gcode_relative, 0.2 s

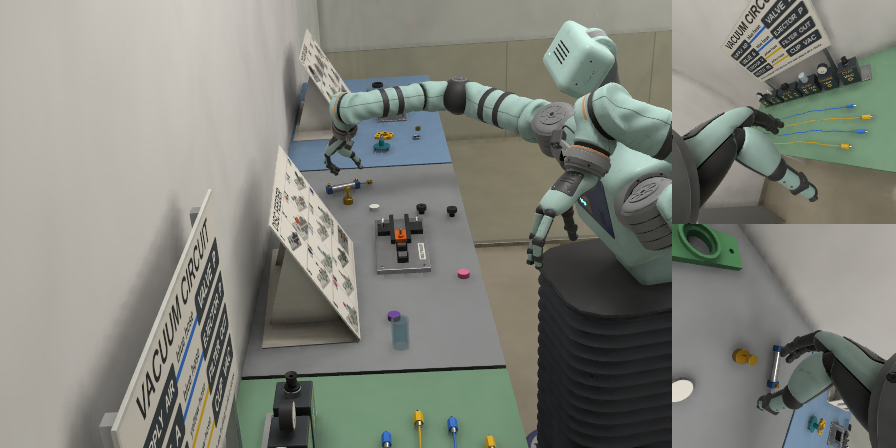R 563 -538 96, -45 -18 -87, 78 -56 -29, 60, tips 13 3 104, 20 76 105, 5 76 105. L 400 464 340, 0 0 -100, -82 -57 0, 81, tips 13 10 103, 18 -89 104, 3 -90 105. Base. Camera 828 1509 922, -10 -90 -43, -99 14 -7

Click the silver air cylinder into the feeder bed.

T1 G91 G1 X3.5 Y-26.4 Z0.7 A1.5 B-10.3 C-17.5 S60.4
